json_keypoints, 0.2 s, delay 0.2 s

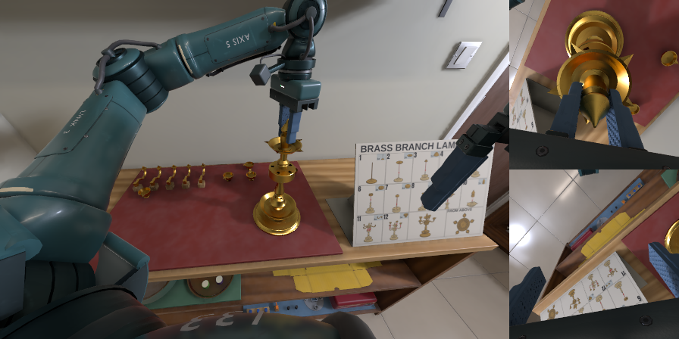R 319 -148 343, 0 0 -100, 0 100 0, 110. L 473 131 310, 0 0 -100, 66 75 0, 26. Base. Head 26 37. Camera 107 38 487, 72 35 -60, 44 -90 0
{"right": {"points": [319.4, -148.0, 462.8, 319.4, -213.0, 342.9, 319.4, -83.0, 342.8]}, "left": {"points": [473.1, 130.6, 429.8, 488.5, 147.8, 309.9, 458.2, 113.4, 309.8]}, "base": [0.0, 0.0, 0.000], "head": [0.451, 0.649]}

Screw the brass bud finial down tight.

{"right": {"points": [319.6, -148.5, 462.7, 319.6, -213.5, 342.7, 319.6, -83.5, 342.7]}, "left": {"points": [472.5, 126.9, 429.8, 493.7, 151.5, 310.2, 452.8, 105.0, 309.4]}, "base": [-0.1, -0.1, 0.000]}
